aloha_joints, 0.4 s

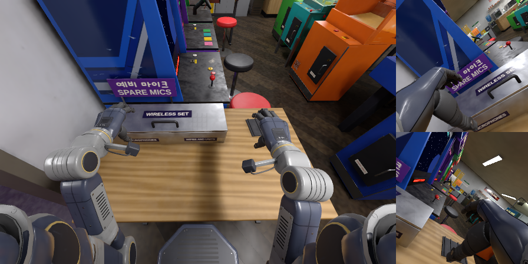R joints 30 -12 -25 143 6 -59 -9, 428 -200 239, 60 1 -80, 80 0 60, 90, tips 15 -6 125, 21 99 125, 4 100 126, -13 99 122, -27 96 106. L joints 33 6 -20 138 13 -76 -6, 450 236 244, 52 0 -86, -86 0 -52, 90, tips 15 6 124, 21 -99 126, 4 -99 126, -12 -99 122, -28 -97 106. Torso joints 590. Base. Head 0 52. Camera 107 0 644, 61 0 -79, 0 -100 0
[0.579, 0.099, -0.350, 2.416, 0.230, -1.329, -0.110, 0.94, 0.015, 0.006, 0.124, 0.021, -0.099, 0.126, 0.004, -0.099, 0.126, -0.012, -0.099, 0.122, -0.028, -0.097, 0.106, 0.526, -0.207, -0.430, 2.499, 0.097, -1.033, -0.161, 0.93, 0.015, -0.006, 0.125, 0.021, 0.099, 0.125, 0.004, 0.100, 0.126, -0.013, 0.099, 0.122, -0.027, 0.096, 0.106, 0.590, 0.000, 0.000, 0.000, -0.001, 0.908]

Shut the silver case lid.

[0.689, 0.033, -0.246, 2.450, 0.418, -1.329, -0.260, 0.94, 0.015, 0.006, 0.124, 0.021, -0.098, 0.125, 0.004, -0.099, 0.125, -0.012, -0.100, 0.122, -0.027, -0.099, 0.105, 0.599, -0.123, -0.321, 2.513, 0.283, -1.185, -0.238, 0.93, 0.015, -0.006, 0.125, 0.021, 0.099, 0.125, 0.004, 0.100, 0.126, -0.013, 0.099, 0.122, -0.028, 0.099, 0.105, 0.590, 0.000, 0.000, 0.000, -0.001, 0.908]
